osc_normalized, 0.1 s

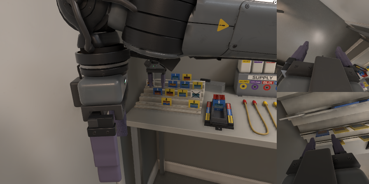R 424 -484 100, 0 0 -100, -93 36 0, 56. L 539 199 221, 0 0 -100, 0 -100 0, 94. Base. Camera 487 438 397, 4 -94 -34, -100 -2 -6

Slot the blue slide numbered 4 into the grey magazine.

[0.001, 0.000, -0.044, 0.000, 0.000, 0.000, -0.20, 0.000, 0.000, 0.000, 0.000, 0.000, 0.000, -1.00, 0.000, 0.000, 0.000]
